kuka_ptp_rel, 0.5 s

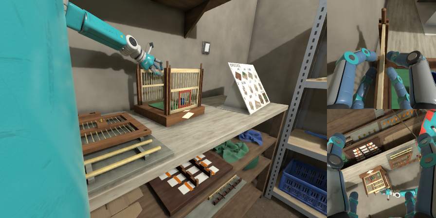R joints 78 80 -46 112 137 -80 -61, 368 -203 295, -15 62 -77, -39 68 62, 126, tips 0 -73 123, 72 0 123, 0 72 123, -72 0 123. L joints 84 103 -101 73 -42 17 -75, 546 719 220, 85 14 -50, 46 -66 59, 26, tips 0 20 123, 20 0 123, 0 -20 123, -20 0 123. Torso joints 378. Base. Head 55 16. Camera 131 77 217, 55 79 -28, 82 -57 0

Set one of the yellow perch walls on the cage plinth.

R: PTP_REL {A1 -0.02, A2 0.05, A3 0.02, A4 0.05, A5 0.02, A6 0.02, A7 0.00}
L: PTP_REL {A1 7.17, A2 3.49, A3 1.70, A4 2.44, A5 -11.72, A6 8.37, A7 9.98}
L: GRIP(25.6)
